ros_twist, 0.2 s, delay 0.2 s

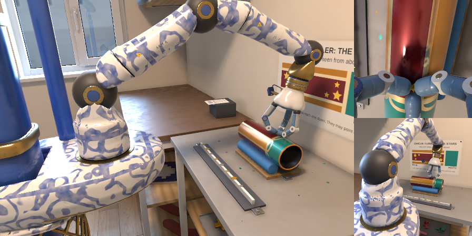R 577 -51 113, -28 8 -96, 87 -41 -29, 6, tips 0 -11 133, 9 5 133, -9 6 132. Base. Camera 104 -671 429, 23 92 -32, 96 -26 -6

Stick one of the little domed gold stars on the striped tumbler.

twist: {linear: {x: 0.000, y: 0.000, z: 0.000}, angular: {x: 0.00, y: 0.00, z: 0.00}}
gripper: {position: 0.000}
thumb: {thumb_x: 0.000, thumb_y: 0.000, thumb_z: 0.000}
index: {index_x: 0.000, index_y: 0.000, index_z: 0.000}
middle: {middle_x: 0.000, middle_y: 0.000, middle_z: 0.000}
cmd_vel: {linear: {x: 0.000, y: 0.000}, angular: {z: 0.00}}
